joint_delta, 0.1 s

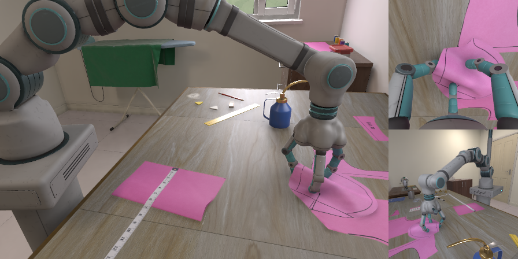R joints 84 55 12 52 0 62 50, 31 -726 778, -1 -1 -100, -69 -73 1, 67, tips 0 -43 179, 38 21 179, -39 21 178. Camera -535 -455 1220, 89 6 -45, 4 -100 -5

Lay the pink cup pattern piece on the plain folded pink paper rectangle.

R480439538567415412569501t500499500i501501500m501501500
